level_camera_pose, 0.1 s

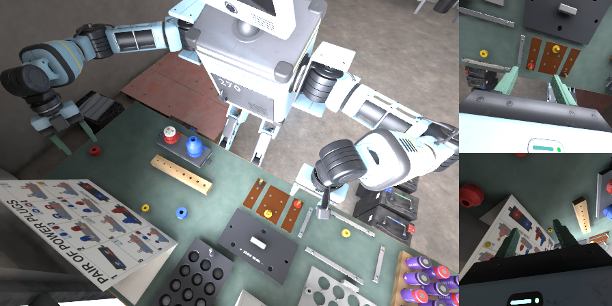R -449 575 386, 24 93 -27, 77 -1 63, 69. L 236 580 219, -1 100 1, -86 -1 51, 68. Base. Camera 754, 3 85 53, 100 -3 0
R388644347524593473577499563069 L559645305499600501414499551068 B500500500

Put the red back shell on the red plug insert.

R376644340517591463591499541069
